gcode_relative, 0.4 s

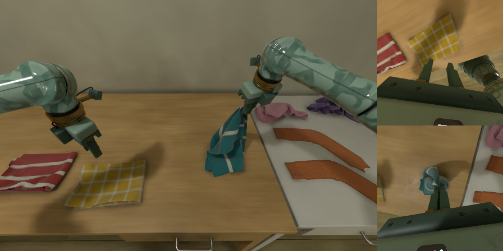R 574 -200 1046, 21 9 -97, 37 -93 -1, 2. L 418 272 1032, 0 0 -100, -57 -82 0, 35. Base. Head 0 45. Camera 137 0 1408, 71 0 -71, 0 -100 0

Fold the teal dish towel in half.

T1 G91 G1 X59.2 Y-17.1 Z-62.9 A2.0 B-6.3 C-1.3 S0.0
